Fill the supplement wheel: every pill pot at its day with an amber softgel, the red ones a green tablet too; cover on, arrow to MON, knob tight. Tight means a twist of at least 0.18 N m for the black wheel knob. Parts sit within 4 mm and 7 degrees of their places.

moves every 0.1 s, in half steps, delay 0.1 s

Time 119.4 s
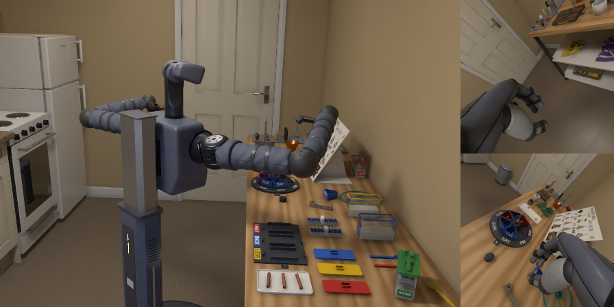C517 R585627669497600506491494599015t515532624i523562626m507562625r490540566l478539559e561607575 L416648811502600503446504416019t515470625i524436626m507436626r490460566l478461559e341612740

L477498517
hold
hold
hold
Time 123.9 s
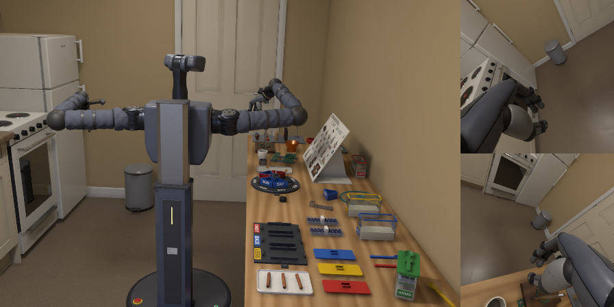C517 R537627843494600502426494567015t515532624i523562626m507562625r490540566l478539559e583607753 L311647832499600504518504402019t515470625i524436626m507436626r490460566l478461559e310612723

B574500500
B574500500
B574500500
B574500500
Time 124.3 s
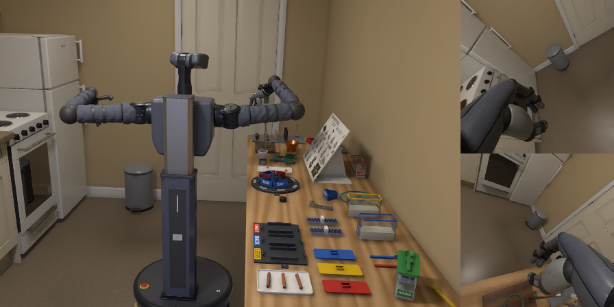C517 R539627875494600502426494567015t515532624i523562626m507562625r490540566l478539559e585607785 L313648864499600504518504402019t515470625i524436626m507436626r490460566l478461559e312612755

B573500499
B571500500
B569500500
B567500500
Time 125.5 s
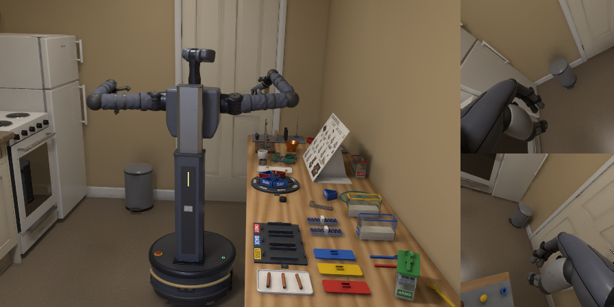C517 R545627956494600502426494567015t515532624i523562626m507562625r490540566l478539559e590607867 L318648945499600504518504402019t515470625i524436626m507436626r490460566l478461559e317612838

B531500500
B526500500
B521500500
B515500500
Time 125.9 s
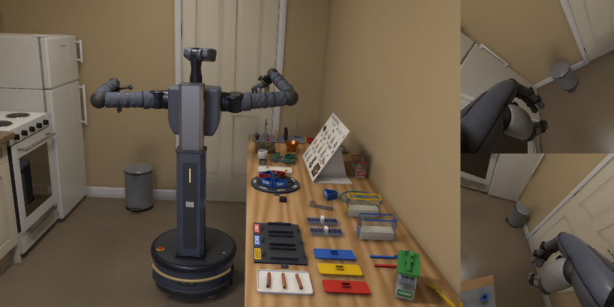C517 R545627969494600502426494567015t515532624i523562626m507562625r490540566l478539559e591607881 L319648958499600504518504402019t515470625i524436626m507436626r490460566l478461559e318612852

B509500500
B504500500
B501500498
B500500494
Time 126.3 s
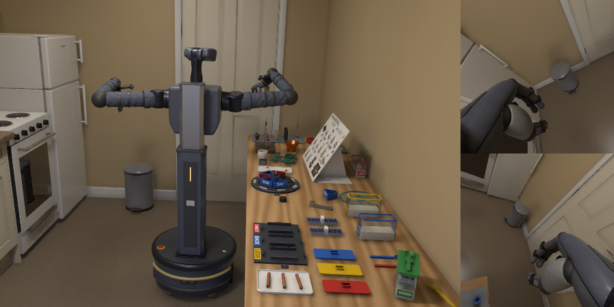C517 R546627972494600502426494567015t515532624i523562626m507562625r490540566l478539559e591607886 L319648962499600504518504402019t515470625i524436626m507436626r490460566l478461559e318612856

B500500488
B500500483
B500500479
R501500497 B500500475
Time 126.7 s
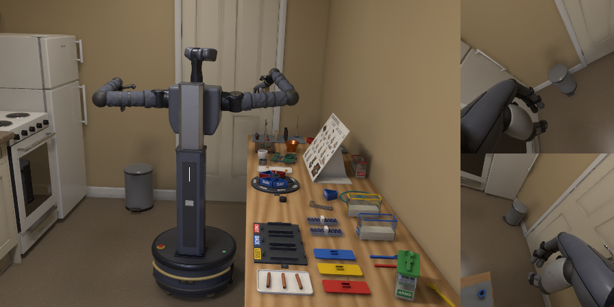C517 R550627968494600503429494570015t515532624i523562626m507562625r490540566l478539559e592607882 L323648966500600504514504401019t515470625i524436626m507436626r490460566l478461559e318612861

R501500497 B500500470
L501500502 B500500465
B500500461
B500500457
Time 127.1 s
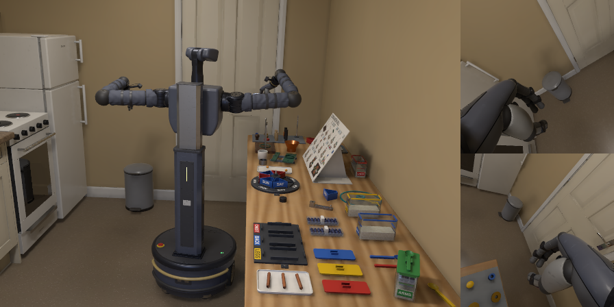C517 R560627958495600503436494576015t515532624i523562626m507562625r490540566l478539559e594607869 L335648978500600504504504400019t515470625i524436626m507436626r490460566l478461559e319612873

R502500499 B500500453
B500500448
L502500499 B500500445
B500500441
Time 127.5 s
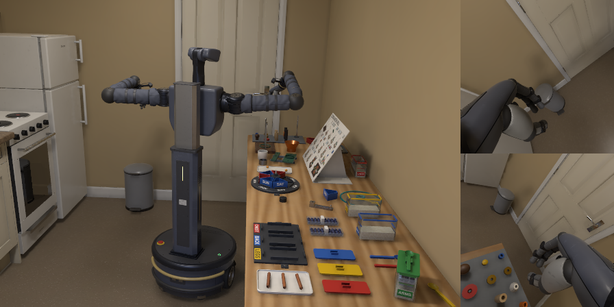C517 R574627941495600504448494585015t515532624i523562626m507562625r490540566l478539559e594607849 L354648995501600504490504401019t515470625i524436626m507436626r490460566l478461559e323612892

B500500438
R499500498 B500500434
L500498500 B500500432
B500500429
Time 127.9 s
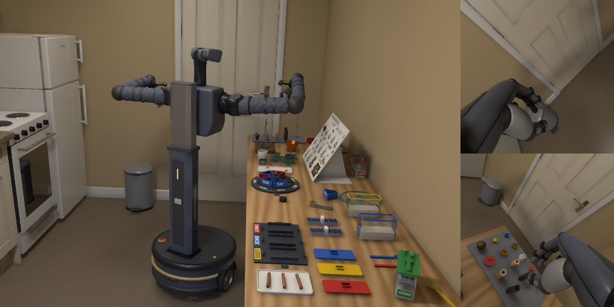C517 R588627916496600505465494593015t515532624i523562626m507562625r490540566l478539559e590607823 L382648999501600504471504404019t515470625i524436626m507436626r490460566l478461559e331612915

B500500426
B500500423
L502500499 B500500421
B500500420
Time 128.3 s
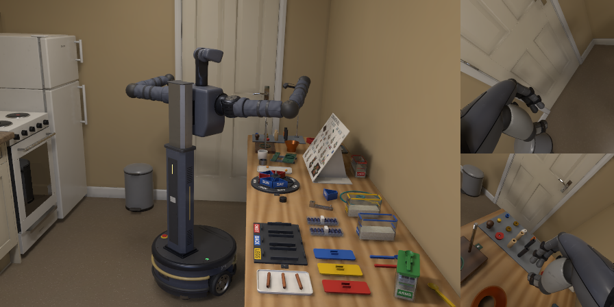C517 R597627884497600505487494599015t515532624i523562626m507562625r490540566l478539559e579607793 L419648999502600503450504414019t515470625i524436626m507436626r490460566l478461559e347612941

B500500418
B500500416
R499500498 B500500414
B500500414
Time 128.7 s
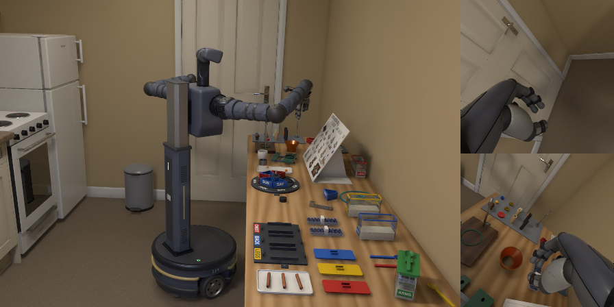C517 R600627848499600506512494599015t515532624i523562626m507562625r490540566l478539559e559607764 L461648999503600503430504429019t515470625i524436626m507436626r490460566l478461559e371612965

B500500413
B500500413
B500500413
B500500413
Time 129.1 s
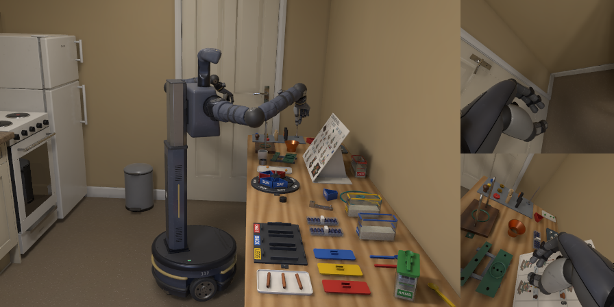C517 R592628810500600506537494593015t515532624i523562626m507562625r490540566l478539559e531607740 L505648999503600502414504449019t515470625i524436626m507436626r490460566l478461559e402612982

B500500413
B500500414
B500500415
B500500416
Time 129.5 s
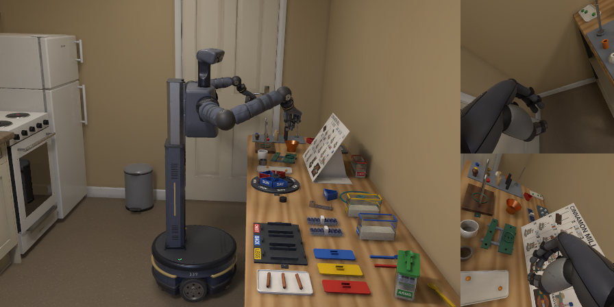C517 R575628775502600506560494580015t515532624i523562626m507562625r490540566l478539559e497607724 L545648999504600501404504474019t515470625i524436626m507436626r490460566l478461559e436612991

B500500417
B500500419
B500500422
B500500424
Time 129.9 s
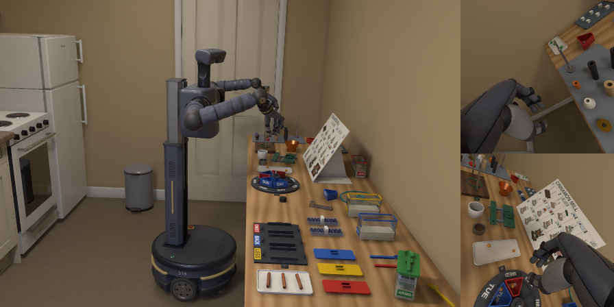C517 R550628748503600505578494562015t515532624i523562626m507562625r490540566l478539559e463607717 L577648972504600500400504498019t515470625i524436626m507436626r490460566l478461559e470612991

B500500426
B500500429
B500500432
B500500435
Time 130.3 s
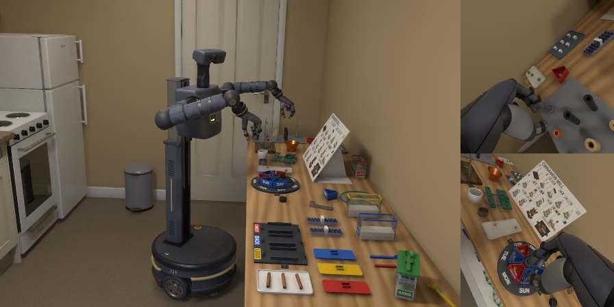C517 R524628729504600504590494544015t515532624i523562626m507562625r490540566l478539559e431607718 L599648942504600499402504520019t515470625i524436626m507436626r490460566l478461559e499612984

L499500503 B500500439
R502498499 B500500443
B500500446
R501500502 B500500449
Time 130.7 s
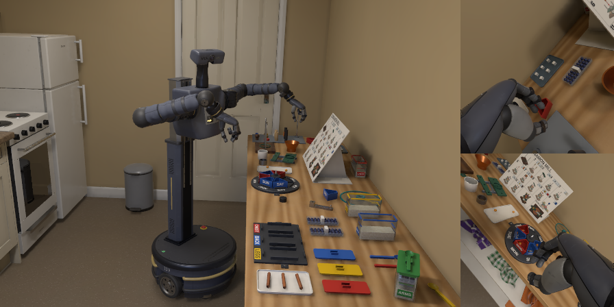C517 R499627718505600504596494527015t515532624i523562626m507562625r490540566l478539559e405607725 L612648915504600499407504538019t515470625i524436626m507436626r490460566l478461559e522612973

B500500453
R500500500 B500500458
B500500463
B500500467
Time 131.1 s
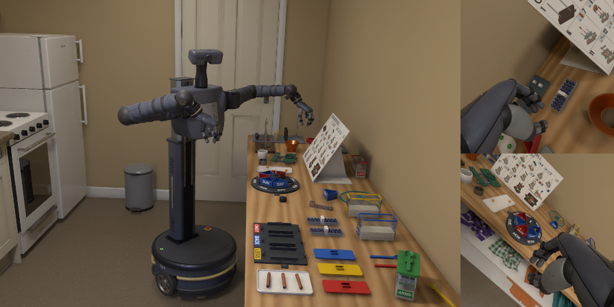C517 R480627713506600503599494513015t515532624i523562626m507562625r490540566l478539559e387607733 L618647892503600498414504550019t515470625i524436626m507436626r490460566l478461559e538612962

L501500502 B500500471
B500500475
R503500501 B500500480
B500500485
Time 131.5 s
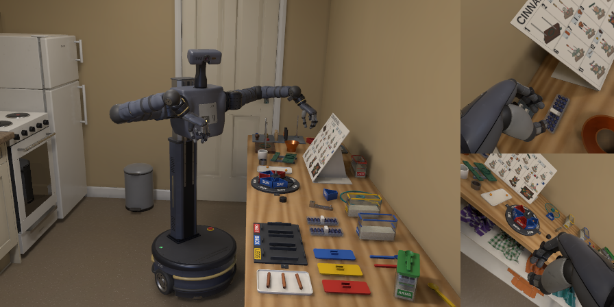C517 R468627711506600502600494505015t515532624i523562626m507562625r490540566l478539559e376607739 L621648878503600498418504557019t515470625i524436626m507436626r490460566l478461559e547612954

L499500503 B500500490
B500500495
hold
hold
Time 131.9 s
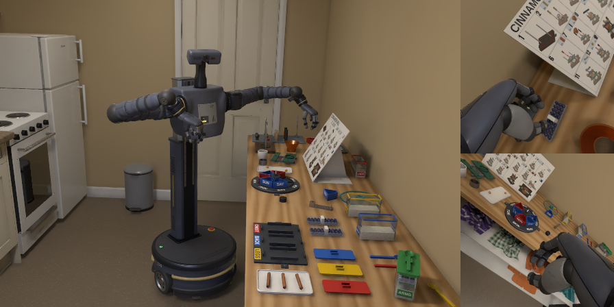C517 R464627711506600502600494502015t515532624i523562626m507562625r490540566l478539559e372607742 L621647874503600498420504559019t515470625i524436626m507436626r490460566l478461559e550612951

hold
L506504515500484500500t500496499i500503499m500503499
L511510536500462500500t501492498i499505499m500505498r500500497l501499498
L517516558500440500500t500499500i500502500m500502500r499500500l500500501
L522522575500422500500r500500501l500500501e488496507
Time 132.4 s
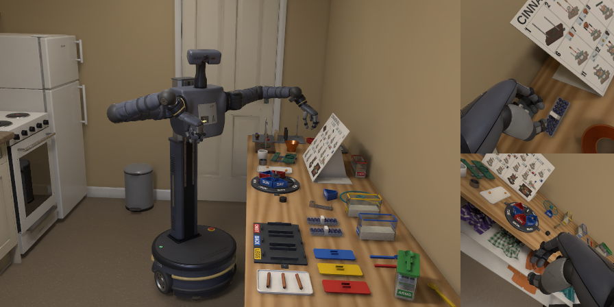C517 R464628711506600502600494502015t515532624i523562626m507562625r490540566l478539559e372607742 L622649878503600498412504548013t515467624i524439625m507438625r490460565l479461559e548611952

L525526584500412500500e496496501
L529526588501408497500i500499500e509496495
L531526589502406499500e523498487
L529526588502404499500e533502481
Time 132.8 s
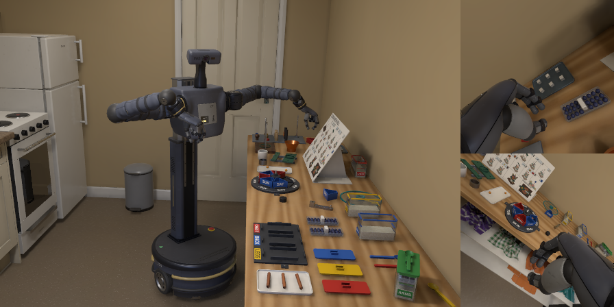C517 R464627711506600502600494502015t515532624i523562626m507562625r490540566l478539559e372607742 L628654896504600500401504487015t515468624i524439625m507438626r490460566l478461560e547610953

L529526588502404499500
L529528588502406499500
L527530577502410499500
L522534564502416499500
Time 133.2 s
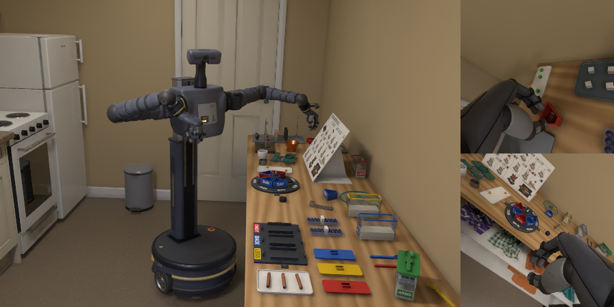C517 R464627711506600502600494502015t515532624i523562626m507562625r490540566l478539559e372606742 L634659915503600503433505426015t515468624i524438625m507438626r490460566l478461560e554610948

L513534540503434501500
L504530518501456502500
L501518504500478500500
hold
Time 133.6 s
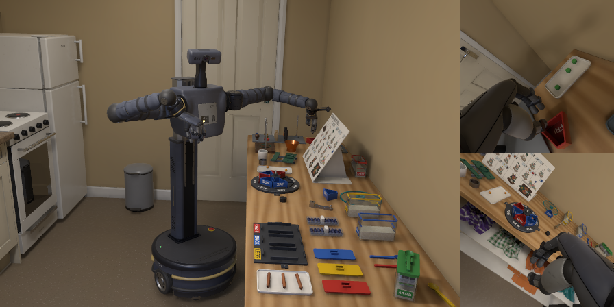C517 R464627711506600502600494502015t515532624i523562626m507562625r490540566l478539559e372606742 L637667924501600505477505403015t515468624i524438625m507438626r490460566l478461560e563611941

hold
hold
L500500500
hold
L500512500
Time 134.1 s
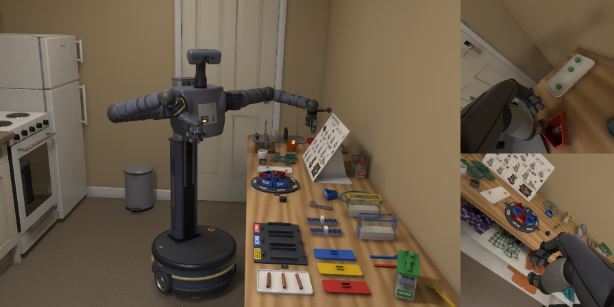C517 R464627711506600502600494502015t515532624i523562626m507562625r490540566l478539559e372606742 L637667925501600505480505402015t515468624i524438625m507438626r490460566l478461560e564611941

L497534499500498500500
L497548497
L499548498
L500534500
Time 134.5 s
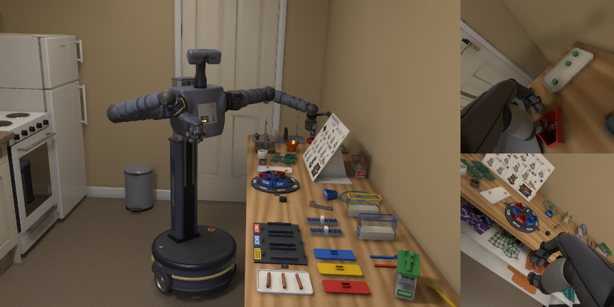C517 R464627711506600502600494502015t515532624i523562626m507562625r490540566l478539559e372606742 L637675924501600505480505402015t515468624i524438625m507438626r490460566l478461560e565611940

L500514500
hold
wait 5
Lt500494500i500505500m500506500
hold
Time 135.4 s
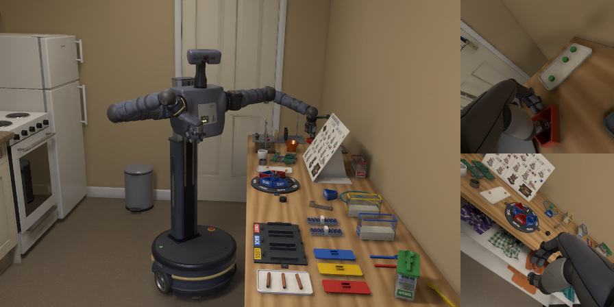C517 R464627711506600502600494502015t515532624i523562626m507562625r490540566l478539559e372606742 L637678924501600505480505402015t515468624i524438625m507438626r490460566l478461560e565611939

Lt500494500i500505500m500506500
Lt500495500i500505500m500506500
Lt500495500i500505500m500506500
Lt500498500i500506500m500502499
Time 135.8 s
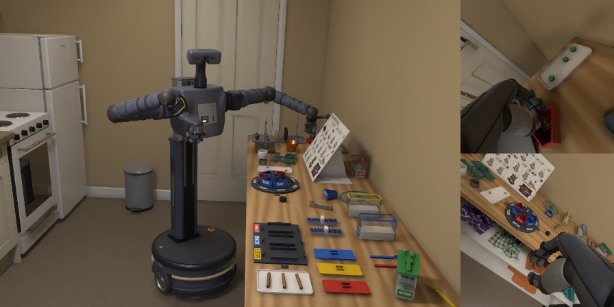C517 R464627711506600502600494502015t515532624i523562626m507562625r490540566l478539559e372606742 L637678924501600505480505402002t515462625i524444626m507445626r490460566l478461560e565611939

Lt501494498i499502499m499503498r500500499
Lt501488495i499504497m499505496r500500497l501500497
Lt502484494i498505497m499507496
Lr500500497
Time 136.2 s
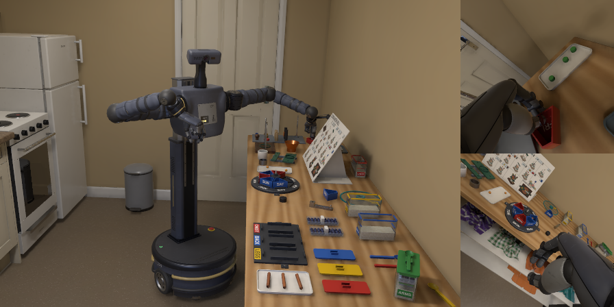C517 R464627711506600502600494502015t515532624i523562626m507562625r490540566l478539559e372606742 L637678924501600505480505402000t515461625i524446626m506447626r490460565l479461559e565611939

Lt501486495i498507498m499508497r500500497l501500497
Lr500500497
Li499507497r500500497
Lr500500497l500500498
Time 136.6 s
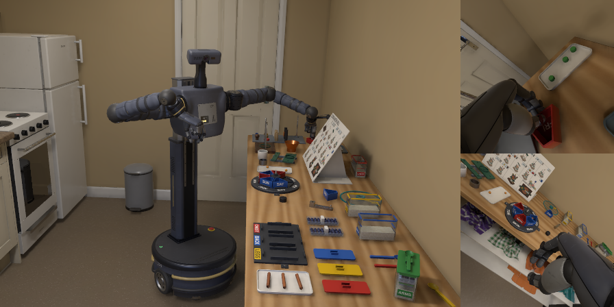C517 R464627711506600502600494502015t515532624i523562626m507562625r490540566l478539559e372606742 L637678924501600505480505402000t515460624i523446626m506447626r490460561l479461555e565611939

hold
L499486498500504500500
L499464498500512500500m500507496r500499498l500499498
L496436495502524499500
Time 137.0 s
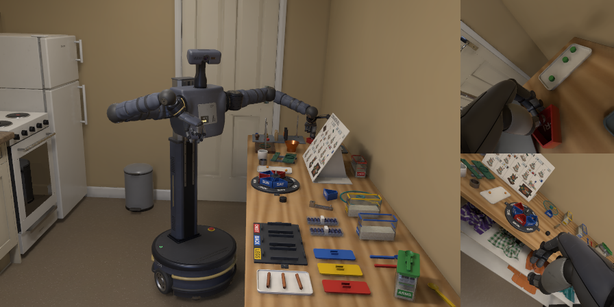C517 R464627711506600502600494502015t515532624i523562626m507562625r490540566l478539559e372606742 L637677924501600505479505402000t515460624i524446625m506447626r491460559l479461553e565611939

L489408483502536499500e468500529
L473410457502546499500r499499499l500499499e466502528
L452442422504552499500e471502524
L438474397504554499500
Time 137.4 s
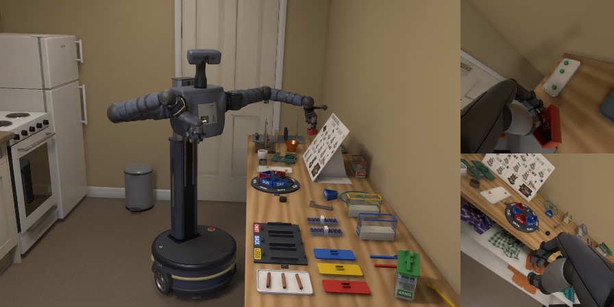C517 R464627711506600502600494502015t515532624i523562626m507562625r490540566l478539559e372607742 L634660919503600506456506411000t515460624i524446625m506447626r490459557l479459551e559611945

L434492388502550499500r500498499l500499500
L434500388502548499500
L434504386502548499500
L434504386500548500500
